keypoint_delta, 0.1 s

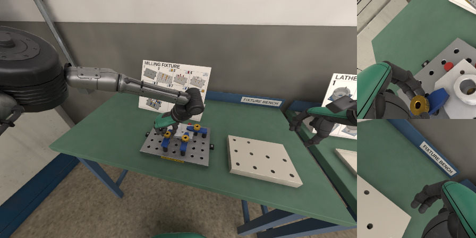R 408 297 262, 0 100 -1, 14 1 99, 50, tips 15 15 124, 24 79 125, 6 79 125, -10 40 66, -22 39 60. L -48 384 349, 0 100 1, 93 1 -36, 24, tips 16 -26 124, 24 -64 125, 6 -66 125, -10 -40 64, -21 -39 58. Base. Head -2 35. Camera 474, 0 66 75, 100 0 0

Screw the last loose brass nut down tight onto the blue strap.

R499500500500499495501499504t500499500i501501500m500500500r500500499l500500500 L497500501478500495524501507t502471490i498513496m500511496r500500497l501500498 B500500500
